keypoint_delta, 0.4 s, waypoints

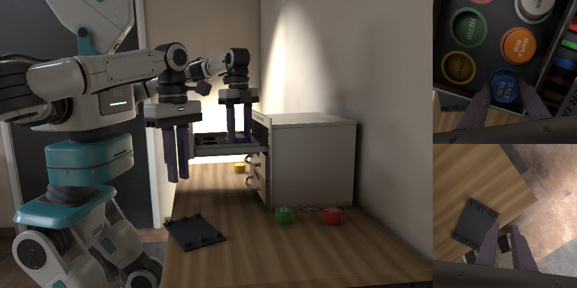R -94 208 689, 1 100 0, -67 0 -74, 22. L 70 192 1010, 0 100 0, 85 0 53, 50. Base. Camera 417, -1 20 98, 100 4 0

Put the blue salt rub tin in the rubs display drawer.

L500507500512499507488499493 B500500500
